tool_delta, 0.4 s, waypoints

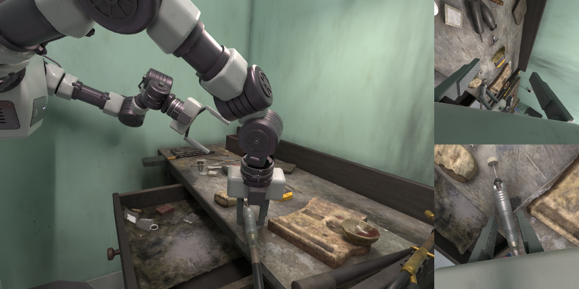R 84 298 469, 1 97 26, 100 0 -6, 38. L 1 159 727, 84 54 -7, 54 -84 -3, 104. Camera 1076, 1 25 97, 100 -3 0

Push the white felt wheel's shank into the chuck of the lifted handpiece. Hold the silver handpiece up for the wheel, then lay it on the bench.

R504500437500500500540 L500500499500500500500
